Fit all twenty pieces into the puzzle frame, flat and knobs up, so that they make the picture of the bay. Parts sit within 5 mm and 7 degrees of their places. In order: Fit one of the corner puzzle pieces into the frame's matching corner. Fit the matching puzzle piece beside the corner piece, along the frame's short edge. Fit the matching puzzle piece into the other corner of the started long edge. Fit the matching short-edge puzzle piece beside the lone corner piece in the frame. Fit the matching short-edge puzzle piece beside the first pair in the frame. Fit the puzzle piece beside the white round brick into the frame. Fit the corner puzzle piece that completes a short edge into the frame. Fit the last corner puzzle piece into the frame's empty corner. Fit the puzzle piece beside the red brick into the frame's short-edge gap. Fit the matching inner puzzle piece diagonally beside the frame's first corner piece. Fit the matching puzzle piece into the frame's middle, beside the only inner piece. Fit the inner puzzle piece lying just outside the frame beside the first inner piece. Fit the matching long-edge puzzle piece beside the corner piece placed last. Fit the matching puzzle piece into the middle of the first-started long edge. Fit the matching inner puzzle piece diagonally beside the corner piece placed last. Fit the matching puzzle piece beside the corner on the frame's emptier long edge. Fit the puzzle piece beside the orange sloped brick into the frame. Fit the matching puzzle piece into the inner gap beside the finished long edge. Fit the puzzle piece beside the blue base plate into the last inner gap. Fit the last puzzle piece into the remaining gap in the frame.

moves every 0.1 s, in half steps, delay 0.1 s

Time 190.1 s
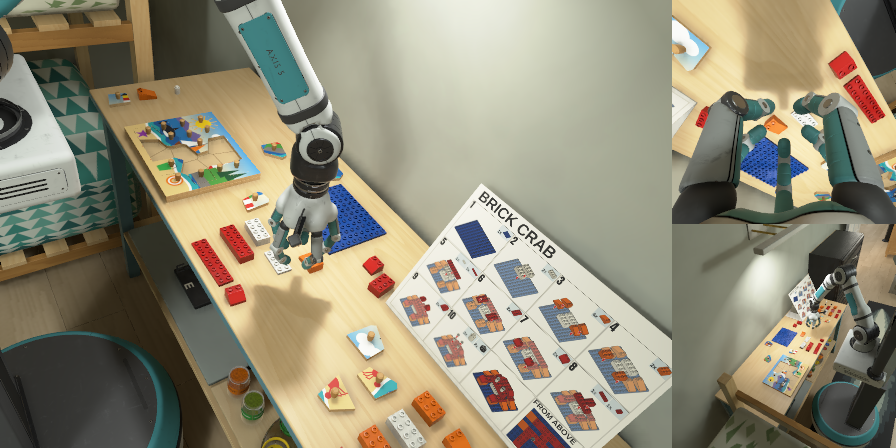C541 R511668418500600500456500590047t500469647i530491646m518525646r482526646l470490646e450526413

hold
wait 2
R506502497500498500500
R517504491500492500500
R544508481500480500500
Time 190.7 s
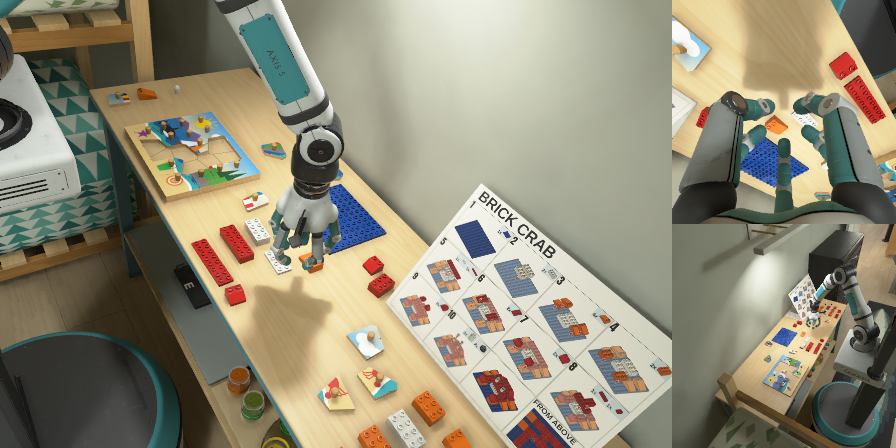C541 R512668418500600500455500589047t500469647i530491646m518525646r482526646l470490646e450526413

R572510469500468500500
R600516457500458500500
R614520452499452499500
R605522455500454497500
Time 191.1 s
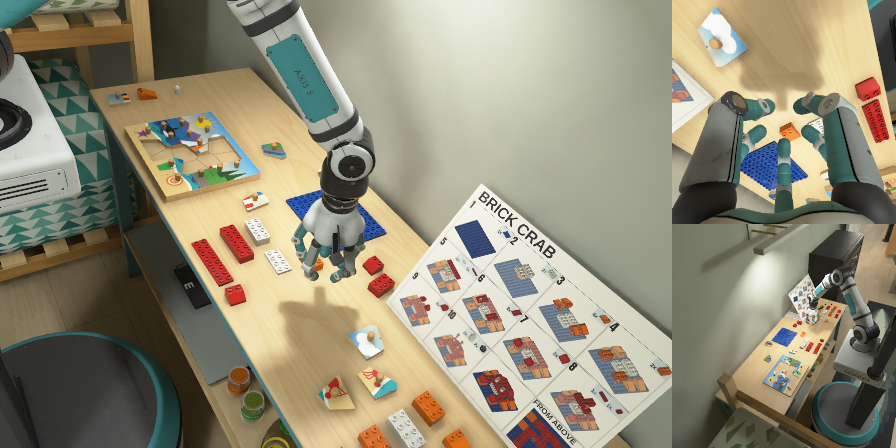C541 R526670412499600500437499578047t500469647i530491646m518525646r482526646l470490646e458534410

R586518463501462499500
R553512477500476497500
R525506488499488499500
R508502497
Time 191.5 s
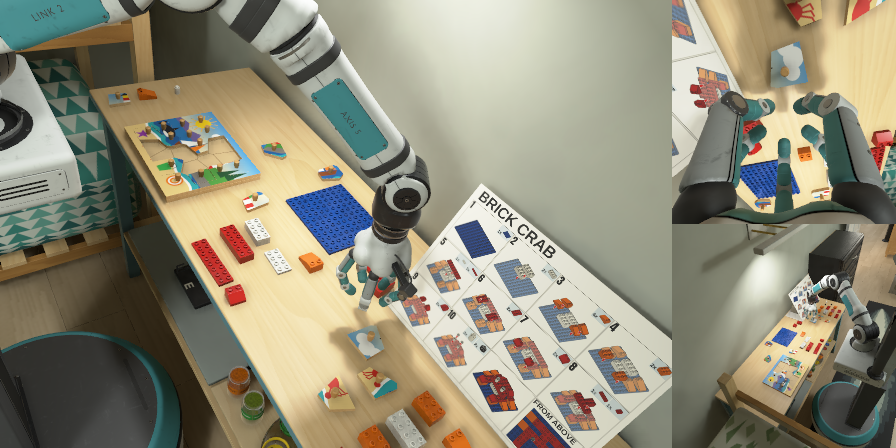C541 R545674404500600501418499557047t500469647i530491646m518525646r482526646l470490646e467547406

hold
hold
hold
hold
hold
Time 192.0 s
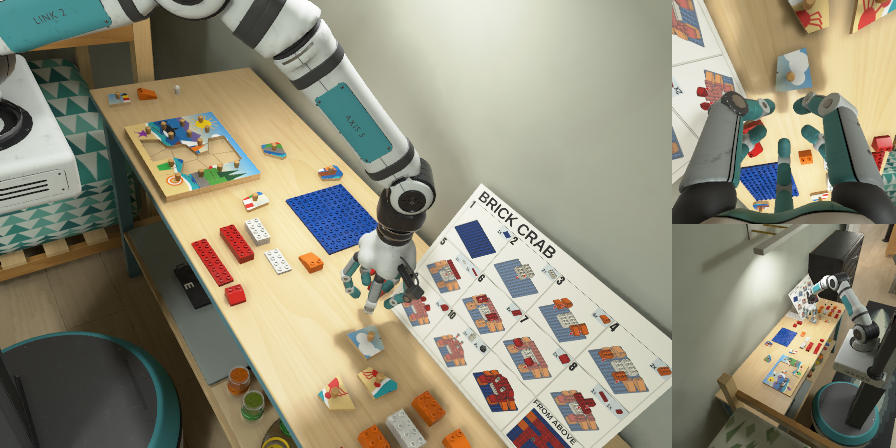C541 R546674403500600500417500556047t500469647i530491646m518525646r482526646l470490646e468549406

R496500501
R496500504
hold
R497500500
hold
Rt500501500i499500500
R500504489t500504500i496501500m498497500r502497500l504501500
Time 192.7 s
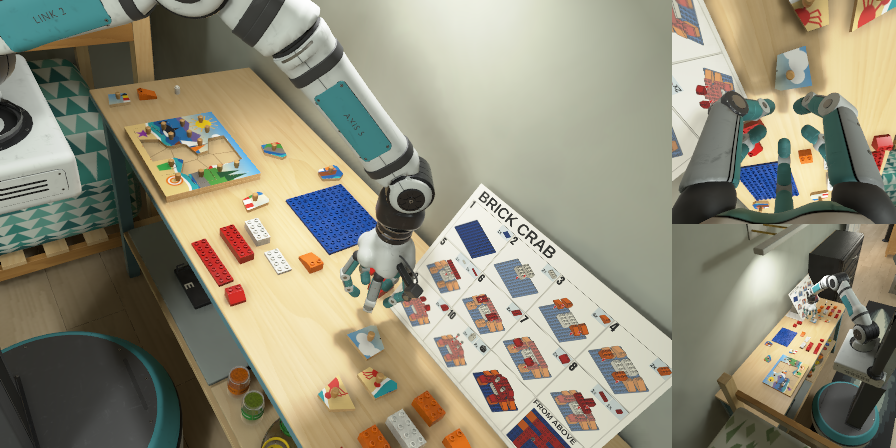C541 R546674404500600500417500556047t500469647i530491646m518525646r482526646l470490646e467548406

R501510476t500505500i495501500m497496500r502496500
R504522462501502499500t500505500i495501500m497496500r502496500l504502500
R508532452501504499500t500505500i495501500m497496500r503496500l504502500
R505540457t500505500i495502500m497496500r503496500l504502500
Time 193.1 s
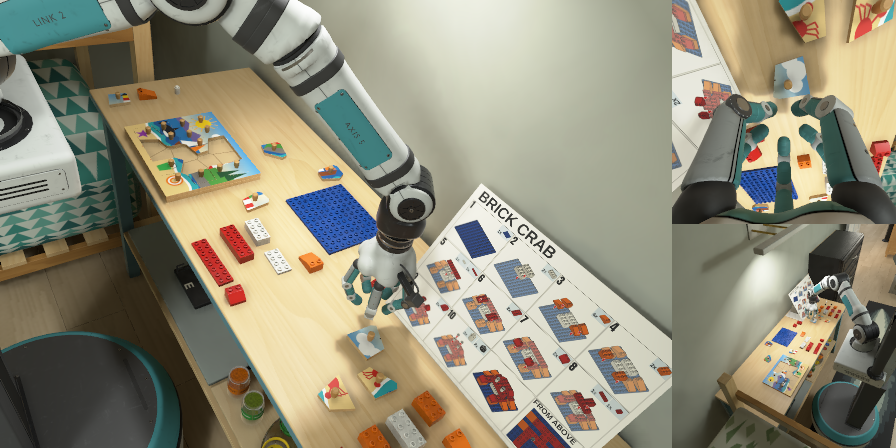C541 R547676399500600500417500556038t500474647i526492647m516522647r483522646l474491646e468550404

R502542469t500505500i495502500m497496500r503496500l504501500
R500540486t500505500i495502500m497496500r503496500l505501500
R499536496t500505500i495502500m497496500r503496500l505501500
R499528499499502499500t500505500i495502500m497496500r503496500l505501500
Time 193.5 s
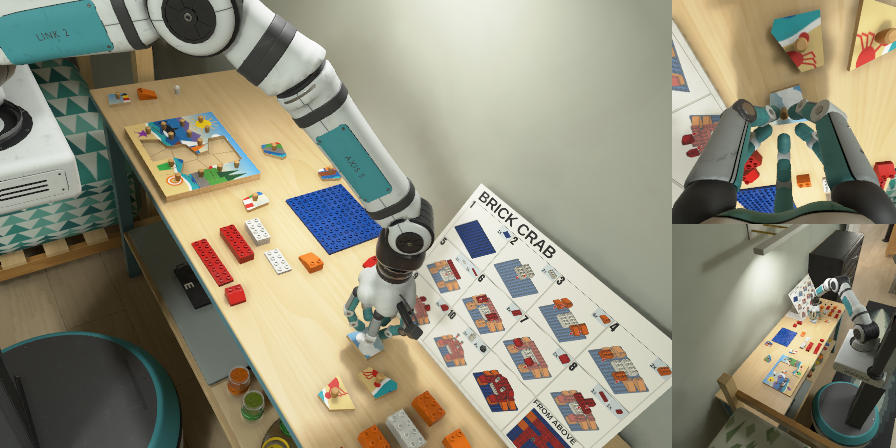C541 R548685392500600501418499557027t500480647i520493647m513518647r487518647l478493647e471557400

R497520500t500505500i495502500m497496500r503496500l505502500
R499510501t500505500i495502500m497495500r503496500l505502500
Rt500505500i494502500m497495500r503496500l505502500
Rt500505500i494502500m496495500r503496500l505502500
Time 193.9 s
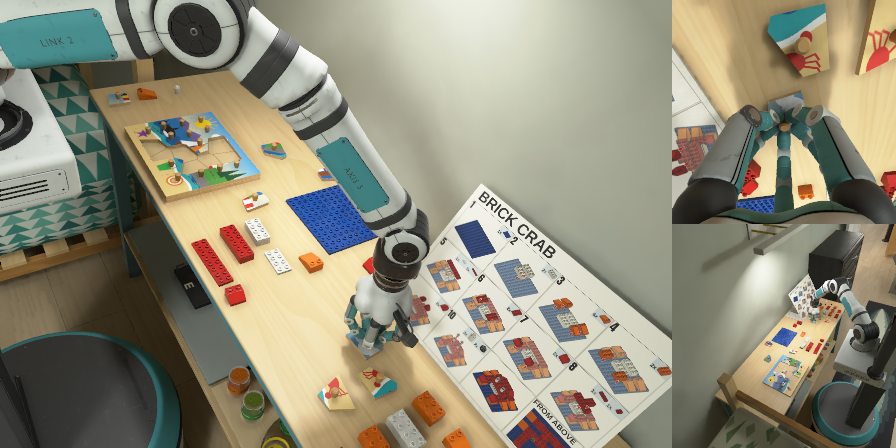C541 R548689392500600500418500558015t500486647i514496647m509513647r490513647l484495647e472560400

Rt500501500i494502500m499499500r503495500l505502500
Rt500500499i498500498r501499499l506502499
Rt500504498i494501497m497495497r503497498l503501498
Rt500509496i489503494m493490494r506492495l508503495
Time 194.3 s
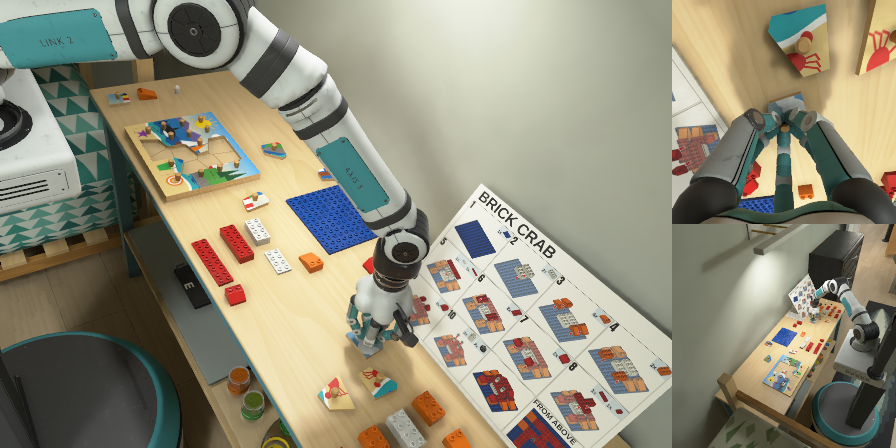C541 R548689392500600500418500558011t500488647i512496648m509512648r491511648l488496648e472560400

Rt500511495i485505492m491488492r508489493l511504493
hold
R497486500t500509495l511503493
R497468500
R496448504500502500500
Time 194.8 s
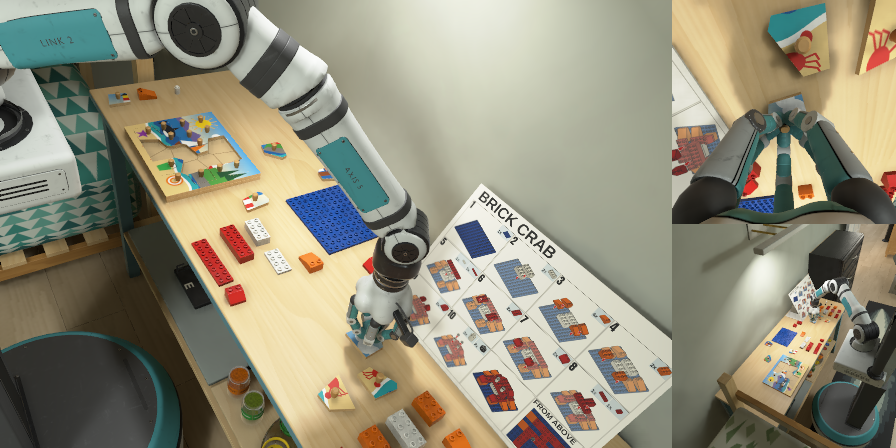C541 R548689392500600500418500558009t500490647i511497648m508511648r492511647l489496647e472559400

R490434510500508500500
R475436532500524500500
R457450556500542500500
R439470580500560500500t500509495i486504491m491488492r509489492l511504493
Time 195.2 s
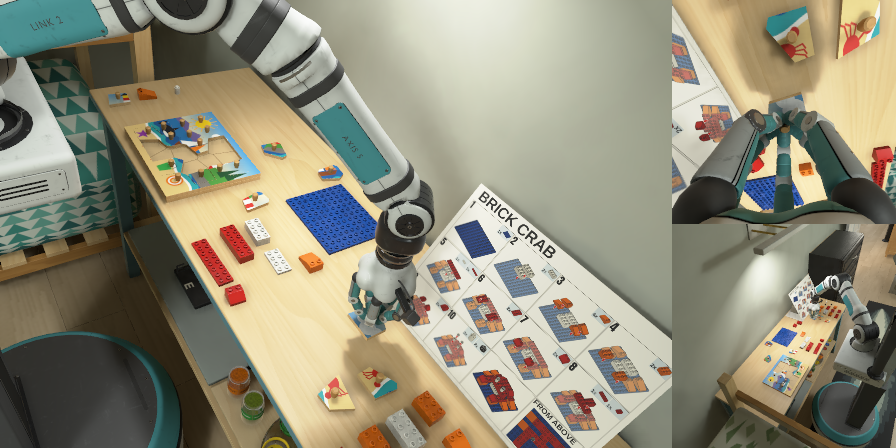C541 R545676395500600500424500565009t500490647i511497648m508511648r492511647l489496647e468549402

R428488594501572501500t500510494i484504490m491486491r510488491l513504492
R421498602501578501500t500511493i483505489m490485490r511487490l514505491
R420500603500580500500t500512493i482505489m489485489r511486489l515505491
R422498603500580500500
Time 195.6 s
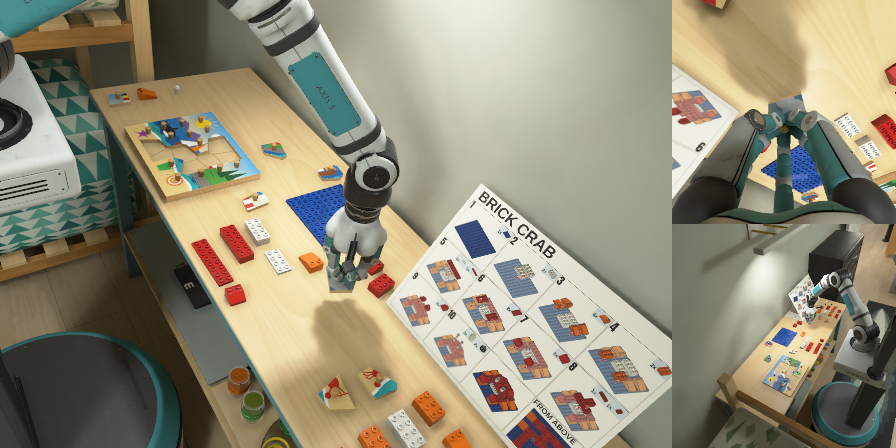C541 R531672415500600500464500593008t500490647i511497648m508510647r492511647l489496646e460537411

R422498600501580501500
R424500599501578501500
R424500599501578501500
R424498599501578501500
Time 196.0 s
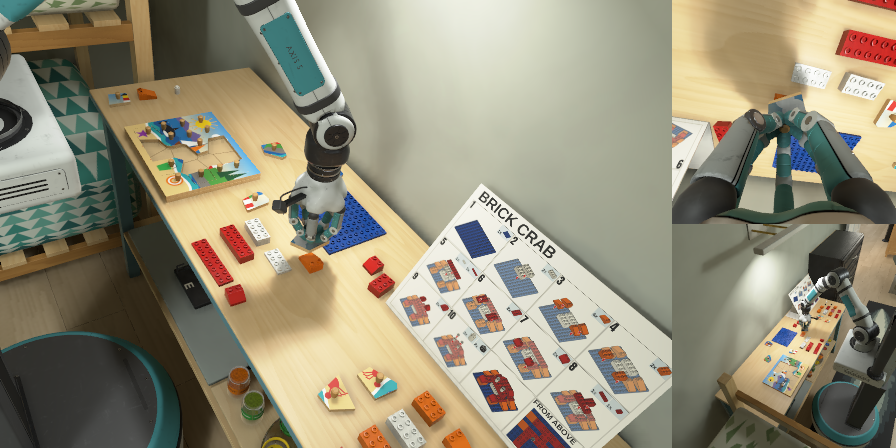C541 R515671437501600499522500597008t500490647i511497648m508510647r492510647l489496646e453530423

R425498597501578501500
R425498597503578500500
R427500596503576500500
R429500593501574501500
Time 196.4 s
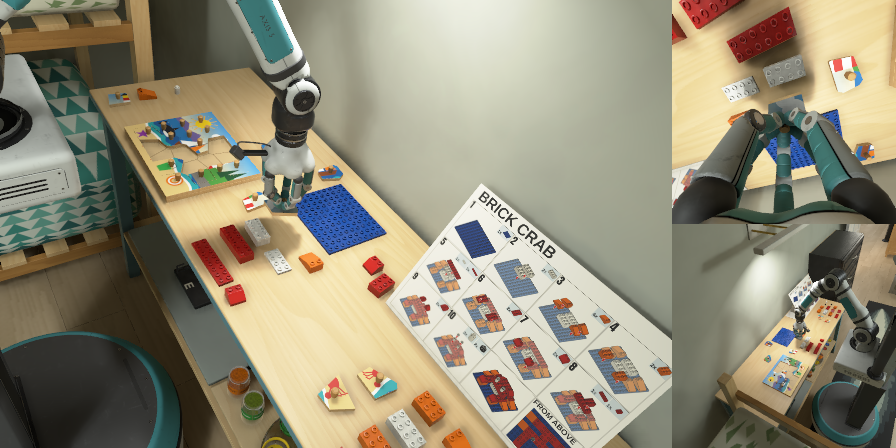C541 R498671459500600500572500569008t500490647i511497648m508510647r492510647l489496646e445526434

R429500593501574501500
R429500593501576501500
R429498593501576501500
R429498593501574501500
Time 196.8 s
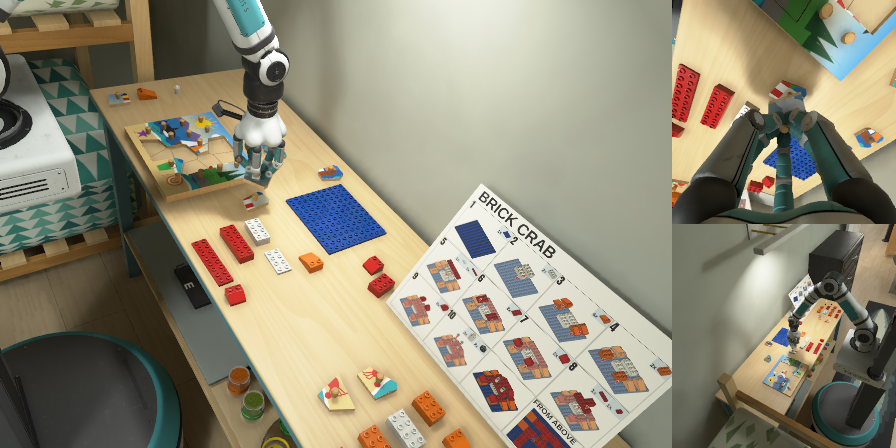C541 R483670480500600499598500521008t500490647i511497648m508510647r492510647l489496646e437525445

R428500594503574500500
R428500594503576500500
R435498584501570501500
R445498572501558501500
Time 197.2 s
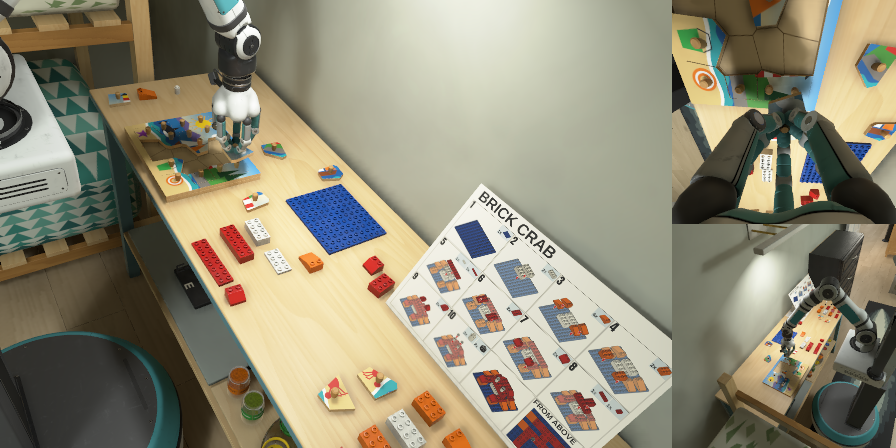C541 R468670501500600500594499466008t500490647i511497648m508510647r492510647l489496646e429526455

R463500547501540501500
R481500523501522501500
R493500507t500510494i483504490m490487491r511488491l512505492
Rt500508496i486503492m492489493r509491493l509504494
